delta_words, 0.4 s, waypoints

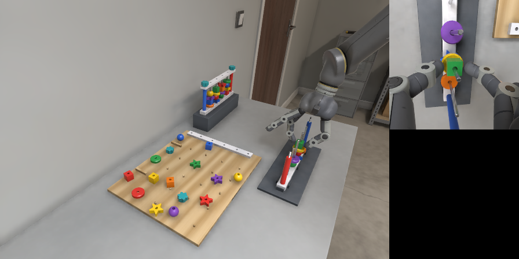R 379 486 733, -23 97 -9, -80 -13 58, 31, tips 0 -28 176, 30 112 167, 0 27 179, -30 108 169. Base. Camera 595, 0 52 85, 100 -1 0

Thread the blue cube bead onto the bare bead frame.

R left 9 up 51 away 2 open 2t500499500i500513489m500500499r500516488 B500500500
